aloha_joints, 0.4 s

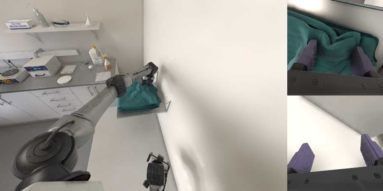R joints 2 -3 -52 113 -11 -93 23, 330 81 292, 39 19 -90, -43 90 0, 94. L joints 70 45 -66 39 59 -92 -123, 604 588 409, -16 23 -96, 88 -41 -24, 69. Torso joints 602. Base. Head 54 49. Camera 206 64 989, 38 54 -75, 81 -58 0
[1.216, 0.777, -1.145, 0.687, 1.034, -1.612, -2.154, 0.73, 0.040, -0.049, -0.906, 1.978, -0.194, -1.631, 0.407, 1.00, 0.602, 0.000, 0.000, 0.000, 0.950, 0.849]

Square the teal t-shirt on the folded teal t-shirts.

[1.212, 0.774, -1.139, 0.685, 1.038, -1.603, -2.151, 0.77, 0.040, -0.048, -0.906, 1.979, -0.194, -1.632, 0.407, 1.00, 0.602, 0.000, 0.000, 0.000, 0.949, 0.850]
